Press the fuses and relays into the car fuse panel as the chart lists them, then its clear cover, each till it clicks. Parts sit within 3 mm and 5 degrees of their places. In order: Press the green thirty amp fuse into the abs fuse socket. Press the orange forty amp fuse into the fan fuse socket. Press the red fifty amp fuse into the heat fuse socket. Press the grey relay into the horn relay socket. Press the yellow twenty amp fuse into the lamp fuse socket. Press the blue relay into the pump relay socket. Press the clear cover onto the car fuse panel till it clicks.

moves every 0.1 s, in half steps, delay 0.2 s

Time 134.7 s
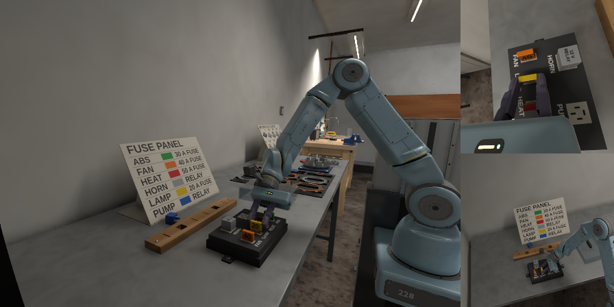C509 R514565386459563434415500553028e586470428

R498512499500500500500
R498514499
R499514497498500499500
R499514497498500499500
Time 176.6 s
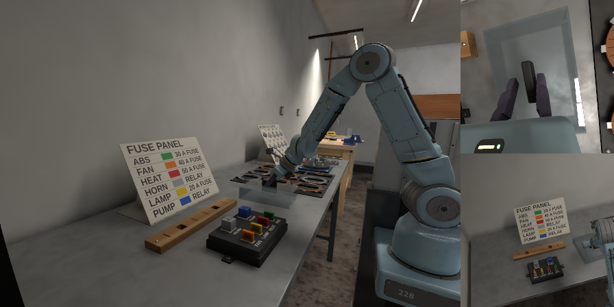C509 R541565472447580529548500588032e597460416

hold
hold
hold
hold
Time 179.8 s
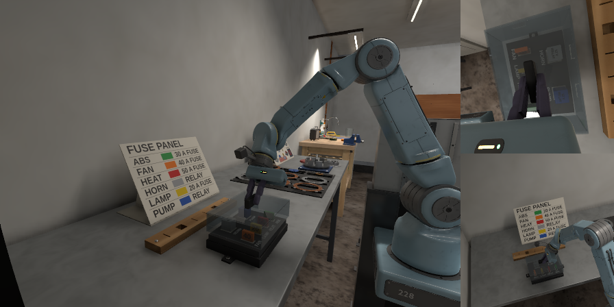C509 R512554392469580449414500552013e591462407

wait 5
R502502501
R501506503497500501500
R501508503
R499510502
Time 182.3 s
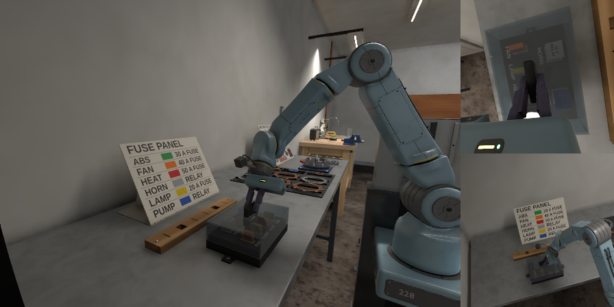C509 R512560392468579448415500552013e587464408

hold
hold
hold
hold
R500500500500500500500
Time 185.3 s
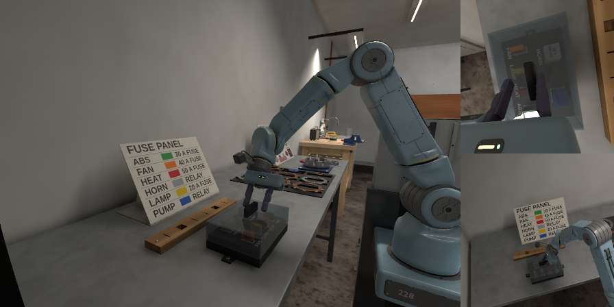C509 R512556393469580448414500552040e588463407

R517418525
R518420531
R516436530
R512460522
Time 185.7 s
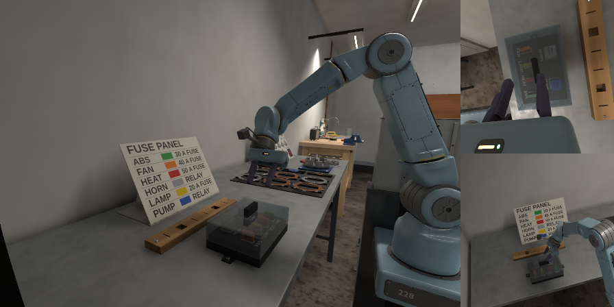C509 R514540397469580448415500552040e597459406

R507480512
R502494504
hold
hold
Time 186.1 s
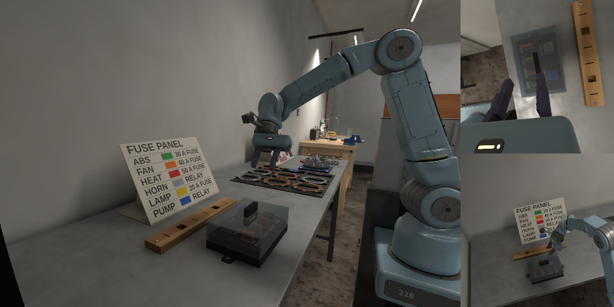C509 R517532401469580448415500552040e603456406

hold
hold
hold
hold
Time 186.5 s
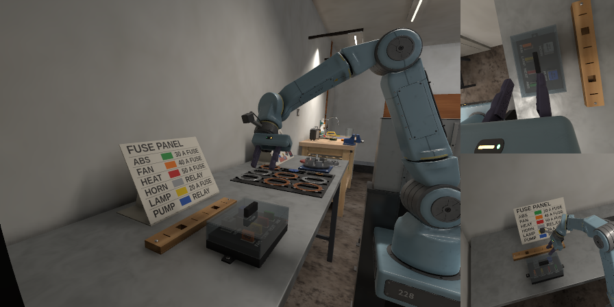C509 R517532401469580448415500552040e603456406

hold
hold
hold
hold
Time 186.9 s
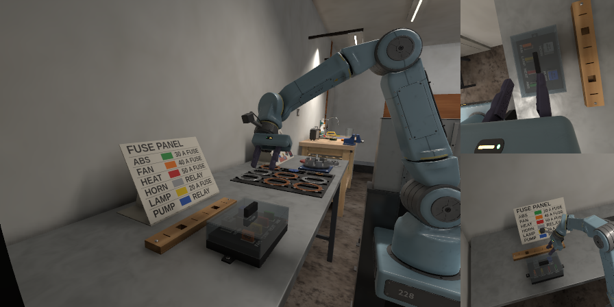C509 R517532401469580448415500552040e603456406

done
